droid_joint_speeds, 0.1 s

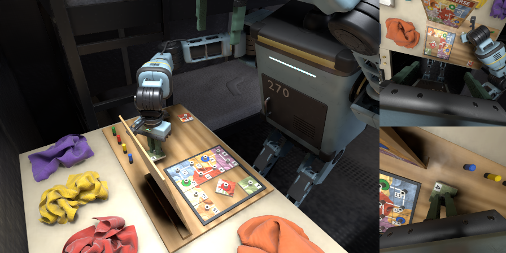R joints 101 32 -86 86 81 -88 22, 547 -171 57, 1 0 -100, 54 -84 0, 13. L joints 149 0 -82 58 121 -115 68, 432 -19 479, 0 0 -100, 0 -100 0, 110. Torso joints 455. Base. Camera 786 416 637, -43 -67 -61, -84 54 1

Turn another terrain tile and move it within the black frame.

[0.16, -0.13, -0.15, 0.60, 0.09, -0.02, -0.54, 0.94, -0.01, 0.01, 0.00, 0.01, 0.00, 0.00, 0.01, 0.00, 0.001, 0.000, 0.000, 0.00]
